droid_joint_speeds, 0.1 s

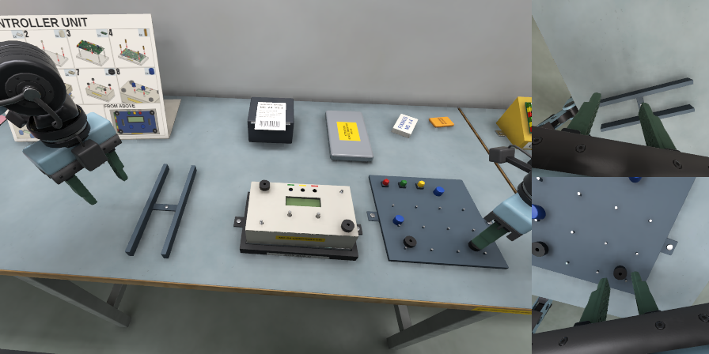R joints 110 72 -92 112 84 -82 8, 449 -387 855, 0 0 -100, 53 -85 0, 32. L joints 134 61 -109 111 -85 83 -70, 471 319 917, -1 0 -100, 88 -48 -1, 55. Torso joints 393. Base. Head 4 50. Camera 196 5 1292, 64 5 -77, 7 -100 0

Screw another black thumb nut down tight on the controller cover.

[-0.16, -0.04, -0.05, -0.06, -0.12, 0.17, 0.00, 0.71, 0.00, 0.00, 0.00, 0.00, 0.00, 0.00, 0.00, 0.50, 0.000, 0.000, 0.000, 0.00, 0.00, 0.00]
